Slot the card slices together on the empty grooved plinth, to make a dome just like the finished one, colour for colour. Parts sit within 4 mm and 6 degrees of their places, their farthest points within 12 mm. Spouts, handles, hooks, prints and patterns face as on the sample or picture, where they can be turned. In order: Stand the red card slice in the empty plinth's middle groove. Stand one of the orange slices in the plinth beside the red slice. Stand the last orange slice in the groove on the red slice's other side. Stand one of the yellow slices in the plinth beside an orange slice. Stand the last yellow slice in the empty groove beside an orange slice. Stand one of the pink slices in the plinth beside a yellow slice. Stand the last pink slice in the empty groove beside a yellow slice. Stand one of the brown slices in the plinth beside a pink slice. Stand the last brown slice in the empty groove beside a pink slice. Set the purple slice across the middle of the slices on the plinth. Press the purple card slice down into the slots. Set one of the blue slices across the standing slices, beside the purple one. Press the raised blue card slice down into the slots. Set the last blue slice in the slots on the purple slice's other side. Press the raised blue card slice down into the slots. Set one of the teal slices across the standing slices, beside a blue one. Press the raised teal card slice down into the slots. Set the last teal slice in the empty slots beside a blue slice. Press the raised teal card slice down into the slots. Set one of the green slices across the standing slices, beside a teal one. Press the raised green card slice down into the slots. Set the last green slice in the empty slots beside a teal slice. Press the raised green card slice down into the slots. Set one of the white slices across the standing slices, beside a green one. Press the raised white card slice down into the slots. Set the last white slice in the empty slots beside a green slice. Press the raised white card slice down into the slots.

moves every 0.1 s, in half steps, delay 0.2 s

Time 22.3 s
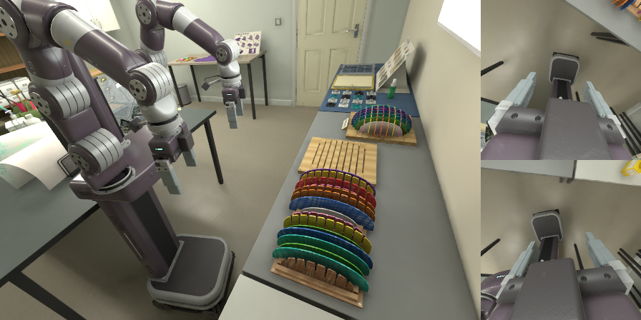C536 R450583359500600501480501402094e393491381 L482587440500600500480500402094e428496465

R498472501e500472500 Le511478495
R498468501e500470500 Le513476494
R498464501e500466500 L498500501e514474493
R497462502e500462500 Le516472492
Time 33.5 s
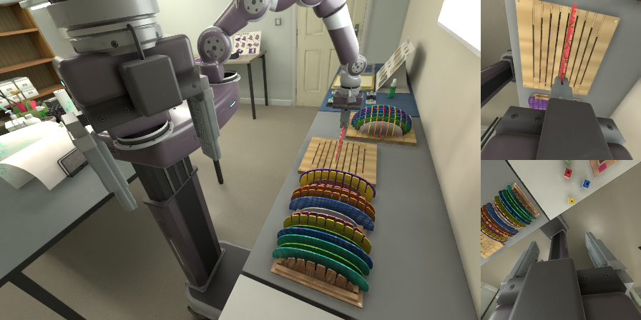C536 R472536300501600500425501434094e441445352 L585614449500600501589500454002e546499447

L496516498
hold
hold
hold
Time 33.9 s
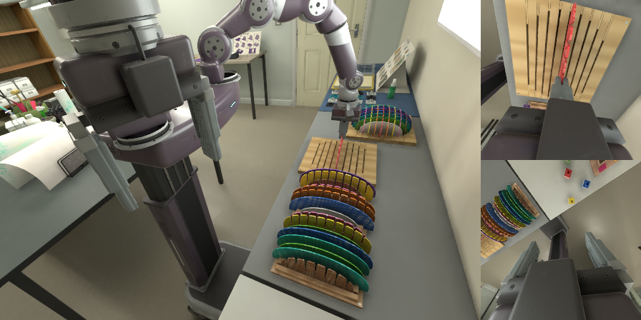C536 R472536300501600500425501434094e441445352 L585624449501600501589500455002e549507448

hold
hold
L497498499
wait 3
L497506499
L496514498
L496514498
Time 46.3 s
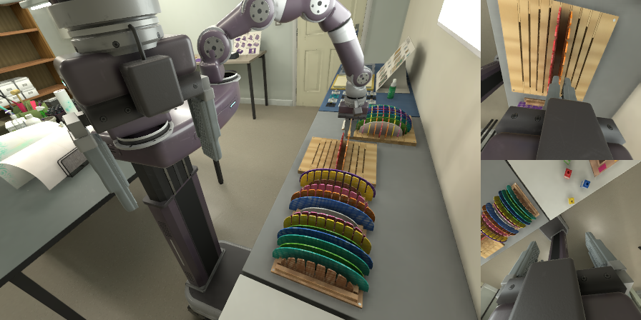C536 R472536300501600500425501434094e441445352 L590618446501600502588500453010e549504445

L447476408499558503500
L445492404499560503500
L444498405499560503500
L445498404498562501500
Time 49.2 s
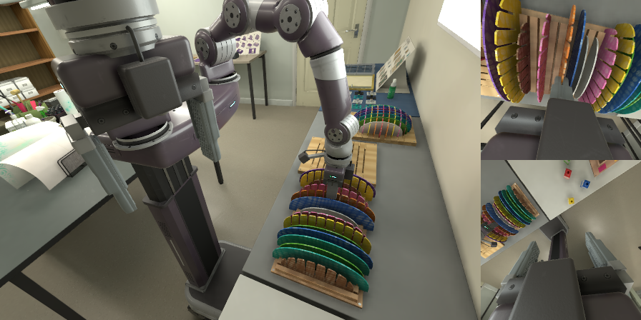C536 R472536300501600501425501434094e441445352 L550629375500600501454501411002e528509395

L498470501
L498442501
L497412502
L501396512500494500500
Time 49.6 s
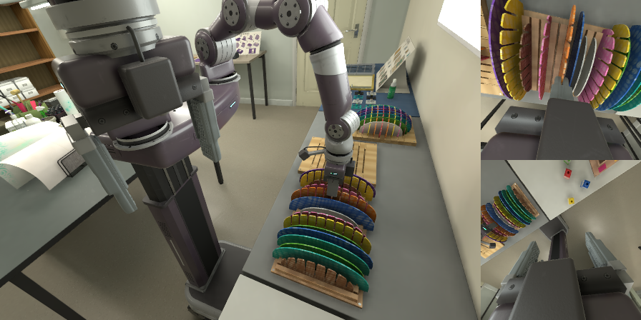C536 R472536300501600501425501434094e441445352 L550625375500600500454500411002e527506395

L509392528500484500500
L519406553500472500500
L528430578501458502500
L536454596501444502500
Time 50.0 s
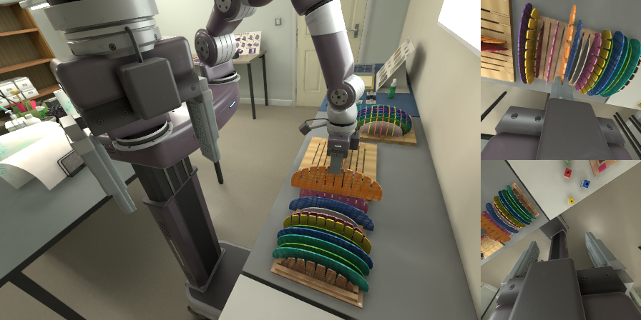C536 R472536300501600501425501434094e441445352 L551604378501600499461500408002e524489401

L540476606500438500500
L539490611502436499500
L540496613502436499500
L540498613502436499500
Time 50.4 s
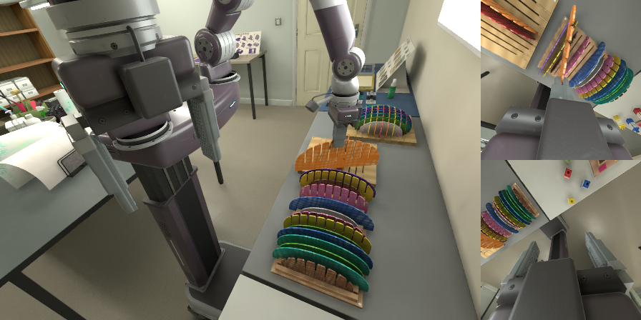C536 R472536300501600501425501434094e441445352 L559596398501600499500499400002e526479414

L539500611502434499500
L539500611502434499500
L539500611502436499500
L539504611502436499500
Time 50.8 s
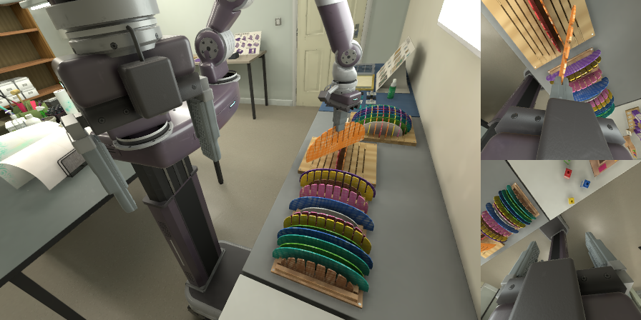C536 R472536300501600501425501434094e441445352 L568596420501600500545499411002e532478428

L539514609502438499500
L535534599502444499500
L527562580502454499500
L517588551502470499500
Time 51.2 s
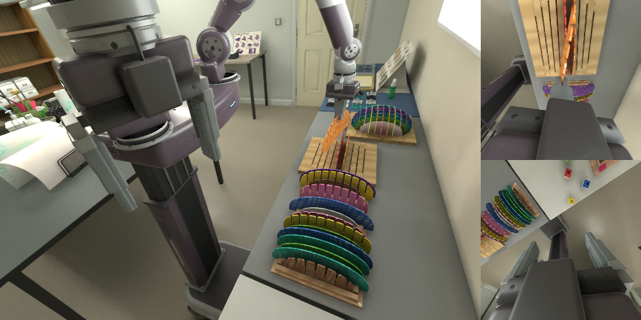C536 R472536300501600501425501434094e441445352 L576598443501600500579499439002e537481442

L506604523502486499500
L500596507
L497572499
L497542499
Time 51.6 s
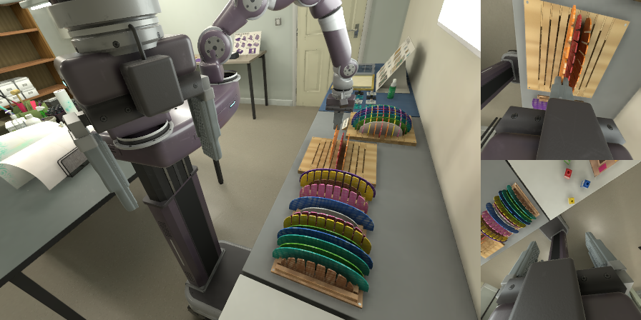C536 R472536300501600500425501434094e441445352 L580617452500600501589501454002e545496449

L496518501
hold
hold
hold
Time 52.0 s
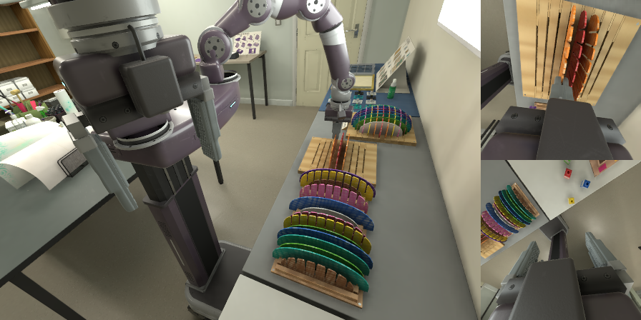C536 R472536300501600500425501434094e441445352 L580624452501600502589500454002e547505449

L499506498
L497514499
L497512499
L496506498
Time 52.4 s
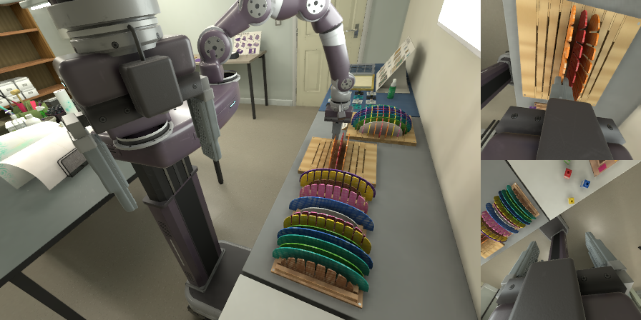C536 R472536300501600500425501434094e441445352 L580625452501600502589500454002e547506449

L496506498
L497508499
L498510501
L499512503
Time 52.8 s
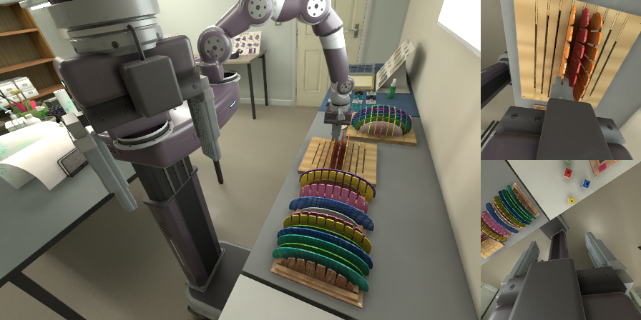C536 R472536300501600500425501434094e441445352 L579627451501600502589500454002e548507449

L499512503
L499510503
L497508502
L497506502
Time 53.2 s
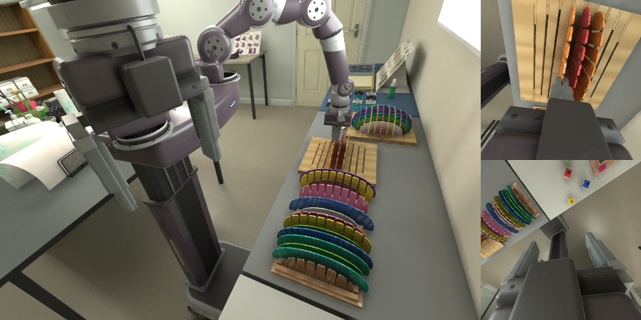C536 R472536300501600500425501434094e441445352 L580629452500600501589500454002e548510449

hold
hold
L498506501502500499510
L498506501502500499508
hold
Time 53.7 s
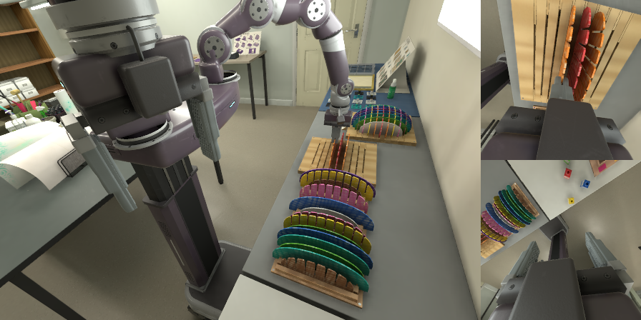C536 R472536300501600501425501434094e441445352 L580630452501600501589500454002e548510450

L498498501502500499500
L497488499
L497472499
L497444499
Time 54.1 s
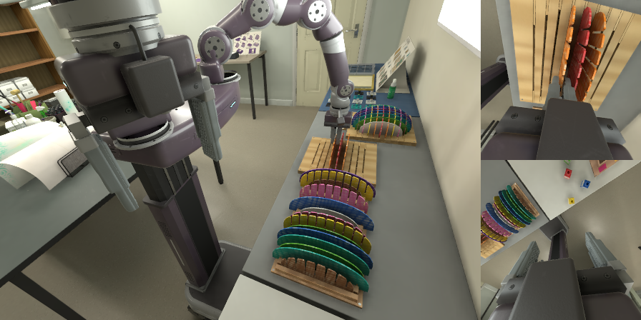C536 R473536300501600500425501434094e441445352 L580631452501600501589500454010e548511449

L497418499500502500500
L493414483500514500500
L484434455501536502500
L476464436501554502500
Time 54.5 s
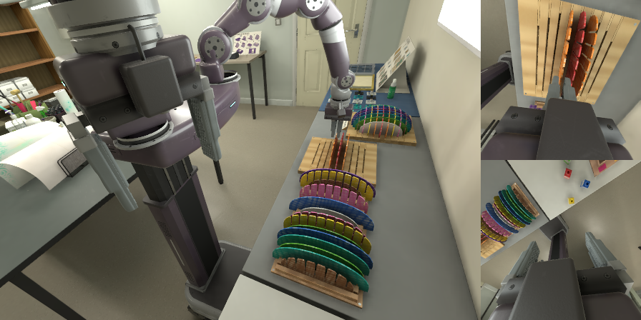C536 R472536300501600500425501434094e441445352 L579623452501600501589500454010e546501449

L475486427499562503500
L474496426499562503500
L474498426498564501500
L473500427498564501500
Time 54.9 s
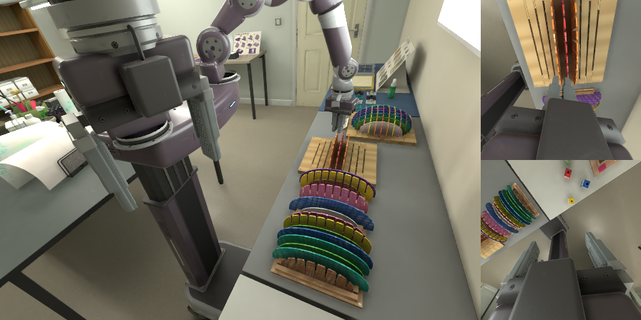C536 R472536300501600500425501434094e441445352 L576611440501600502569500427010e543493441

L473498427498562501500
L473498424498562501500
L474498426498562501500
L474500426498564501500
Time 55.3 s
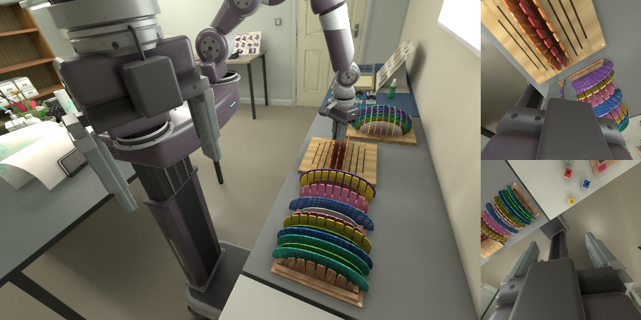C536 R472536300501600500425501434094e441445352 L571611424501600501529501404010e540492431

L474498426498564501500
L475506430498560501500
L478518438498554501500
Re498500501 L483532453500540500500e503528462
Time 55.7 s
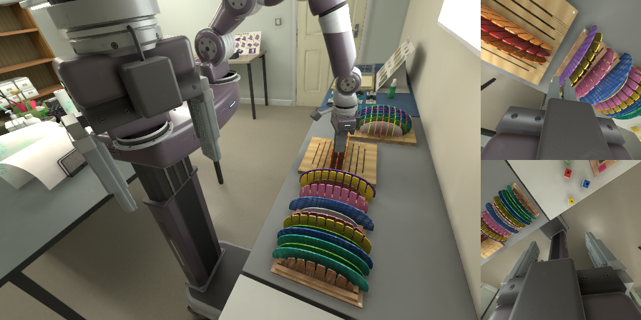C536 R472536300501600500425501434094e441445352 L566611408501600500483500401010e536492420

L490544478500520500500
L496552493498508501500
L498554501
L499548503
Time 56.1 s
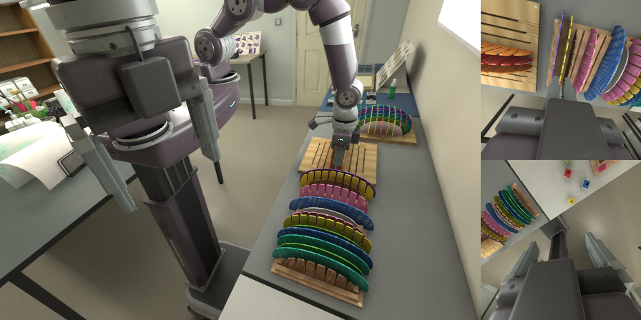C536 R472536300501600500425501434094e441445352 L562616399500600501456501410010e536497412

L499540503499498498500
L498528501
hold
hold
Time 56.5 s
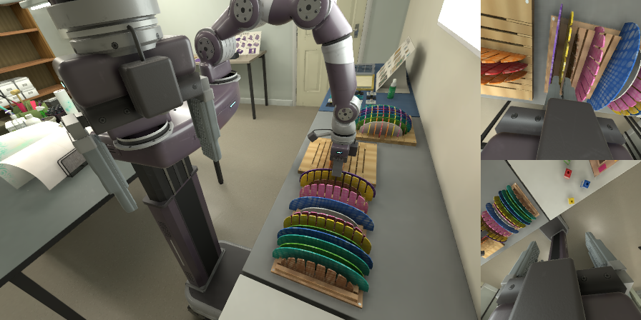C536 R472536300501600500425501434094e441445352 L562628398500600500454500411010e539507411

hold
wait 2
L498498504
hold
hold
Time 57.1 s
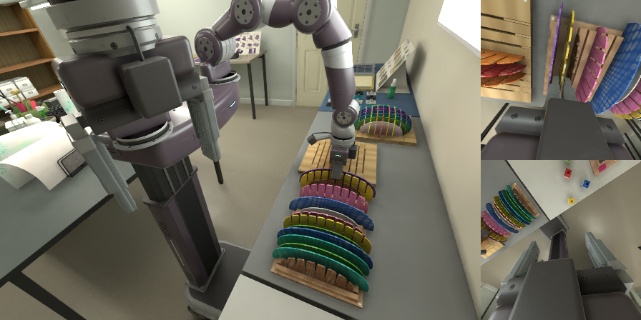C536 R472536300501600501425501434094e441445352 L562630398500600500455500411010e539508411

hold
L498498501500500500490
hold
hold
hold
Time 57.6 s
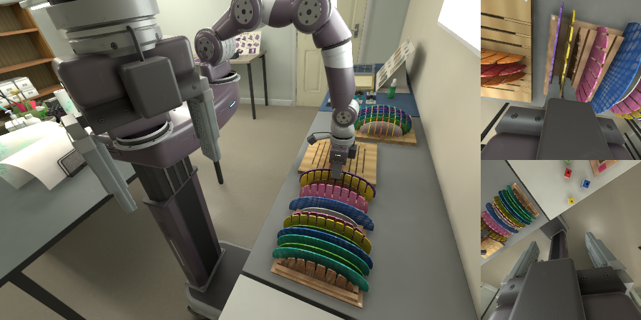C536 R472536300501600501425501434094e441445352 L562630398500600500455500411002e539508411

L499490503
L499474503
L498446501
L498418501
L498398501
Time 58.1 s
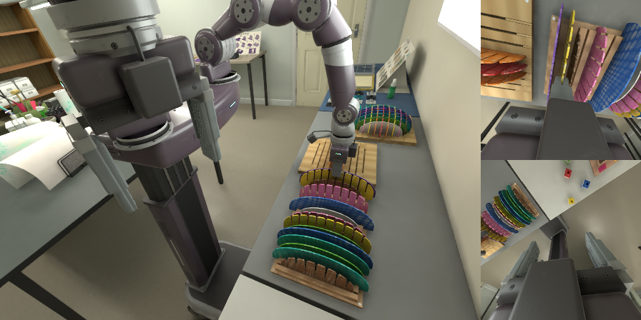C536 R472536300501600501425501434094e441445352 L562628398500600500455500411002e539506411

L499388503
L508400516501488502500
L525426537501466502500
L537460552500448500500
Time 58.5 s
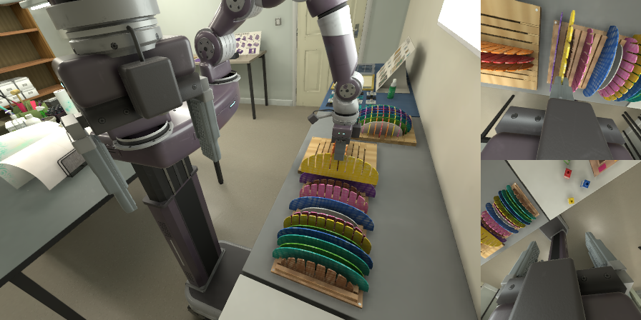C536 R472536300501600501425501434094e441445352 L562608398501600499455500411002e533489414

L546482561500440500500
L547496567502436499500
L545500566502436499500
L544498565501438497500
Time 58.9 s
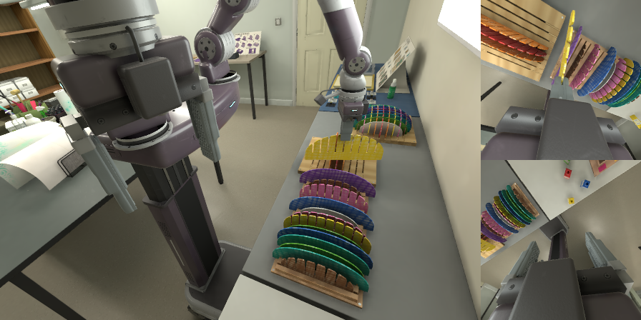C536 R472536300501600501425501434094e441445352 L568598406500600499480500402002e534483422

L544498565501438497500
L546498565501436497500
L545500564502438499500
L546506565502438499500
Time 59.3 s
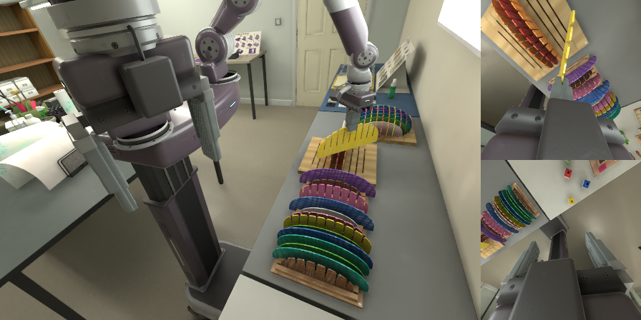C536 R472536300501600501425501434094e441445352 L579598421501600500532500405002e538485431

L545514564501438497500
L543532560501440497500
L540556555501444497500
L529580543502458499500
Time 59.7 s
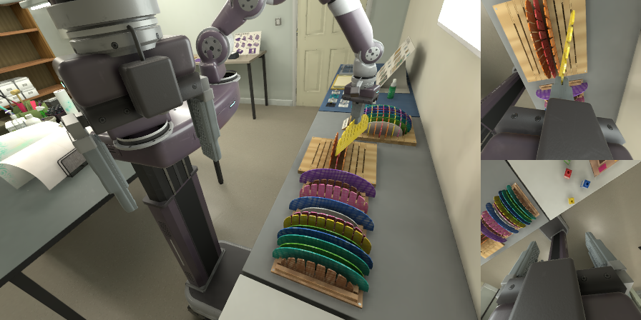C536 R472536300501600501425501434094e441445352 L589600435501600501571500429002e543490439

L516596523502478499500
L504590507501492497500
L498566501
L496538498
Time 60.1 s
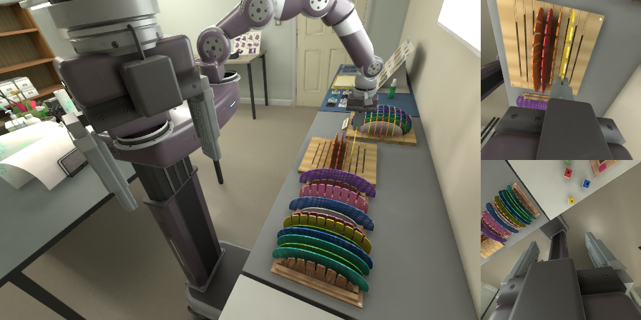C536 R472536300501600500425501434094e441445352 L596615444500600502589501454002e550506444

L496514498
hold
hold
hold
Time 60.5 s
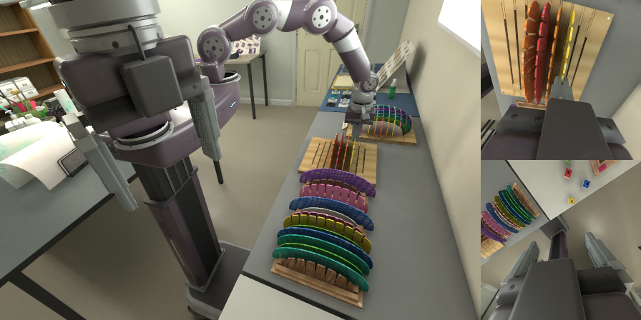C536 R472536300501600500425501434094e441445352 L596625444501600502589500455002e551514444

hold
hold
L496498498
hold
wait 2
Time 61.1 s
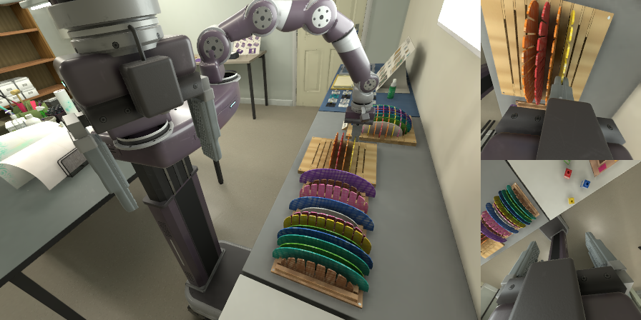C536 R472536300501600500425501434094e441445352 L596625444501600502589500455002e551514444

L498506501
L497514499
L496514498
L496508498
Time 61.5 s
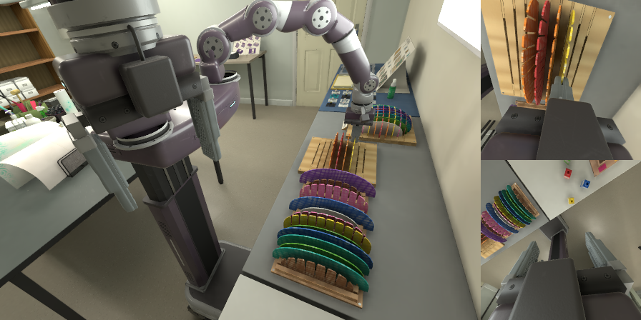C536 R472536300501600500425501434094e441445352 L596626443501600502589500455002e551515444

L497506499
L497506499
L498510501
L499512503
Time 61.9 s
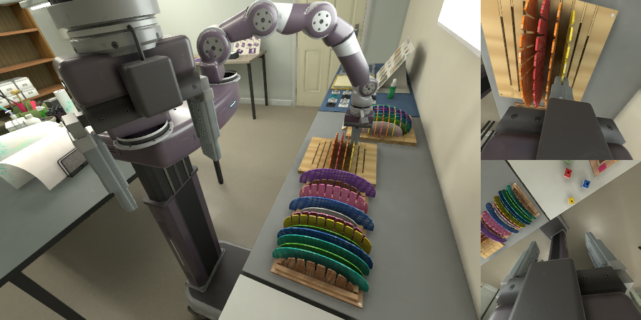C536 R472536300501600500425501434094e441445352 L595628443502600502589500455002e551517443

L499512503
L498510501
hold
hold
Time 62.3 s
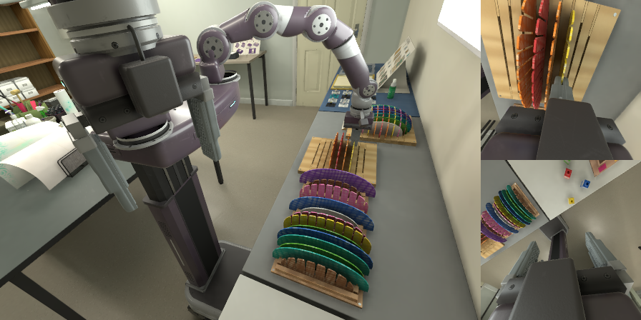C536 R472536300501600500425501434094e441445352 L596630443501600501589500455002e551519444

L497506499
hold
L497506499502500499510
L497506499502500499508
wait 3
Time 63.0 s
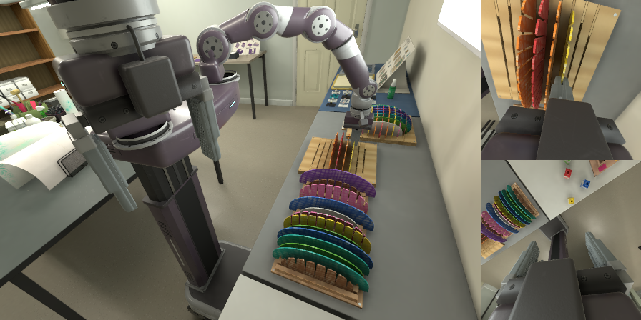C536 R472536300501600500425501434094e441445352 L596630444501600501589500455002e551519444

hold
L500496500
L498480501502500499500
L497458502
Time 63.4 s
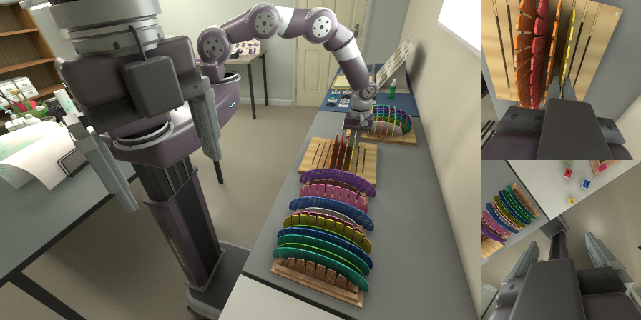C536 R473536300501600500425501434094e441445352 L596632443501600502589500455010e551520444

L497430499
L494408494500502500500
L480412470500514500500
L462430444501528502500
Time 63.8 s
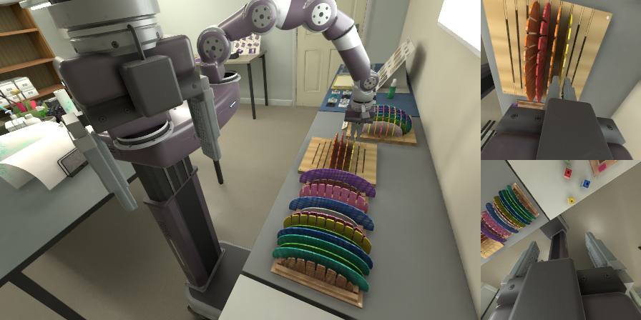C536 R472536300501600500425501434094e441445352 L596621443502600502589499455010e551512444

L449460421499538503500
L441484409499544503500
L439498406499546503500
L439498406499548503500
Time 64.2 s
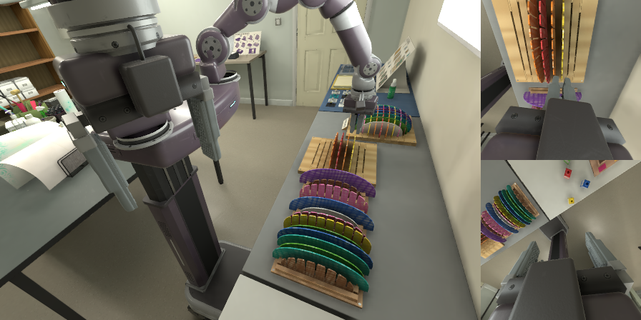C536 R472536300501600500425501434094e441445352 L588609431502600502578500437010e546497437

L439498406498548501500
L439498406498546501500
L438500404499546503500
L438500404499546503500
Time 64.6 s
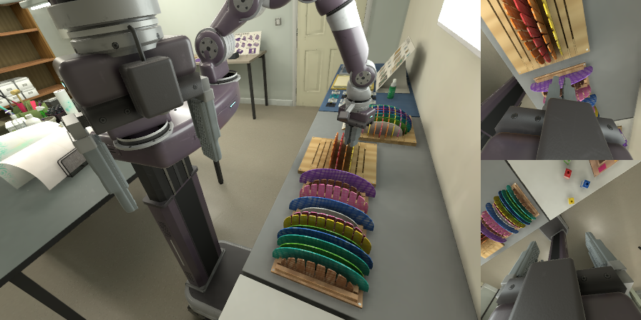C536 R472536300500600500425501434094e441445352 L576609411502600502552500415010e540493424

L438500404498548501500
L439500406498548501500
L439500406498548501500
L438500404499546503500
